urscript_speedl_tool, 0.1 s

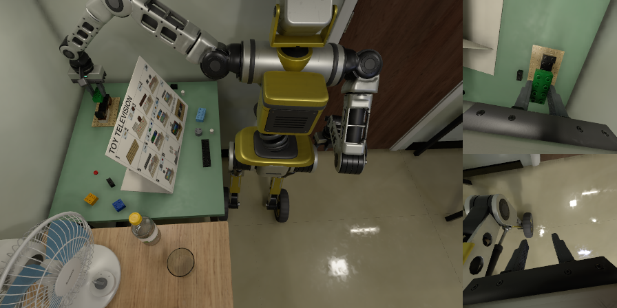R 479 1079 679, 0 100 0, 99 0 16, 48. L -495 792 736, 1 100 0, -100 1 -5, 30. Base. Camera 1677, 3 86 51, 100 -4 0

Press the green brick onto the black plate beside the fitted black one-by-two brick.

speedl(in_tool([0.000, 0.000, 0.000, 0.00, 0.00, 0.00]), a=5) # right
rq_move(145) # right
speedl(in_tool([0.019, 0.029, 0.108, 0.00, -0.05, -0.16]), a=5) # left
rq_move(254) # left
set_base([0.000, 0.000, 0.00])
